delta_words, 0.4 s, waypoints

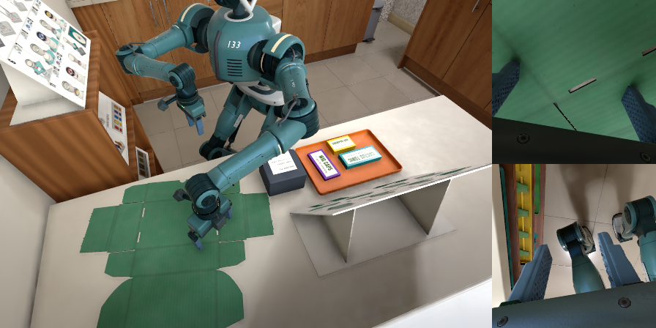R -208 645 696, 0 100 1, -64 -1 77, 50. L -122 702 326, 0 100 0, 64 0 77, 109. Base. Camera 717, -3 78 63, 100 4 0

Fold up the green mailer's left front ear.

R near 1 L left 7 down 6 away 30 cw 15 open 1 B500500501
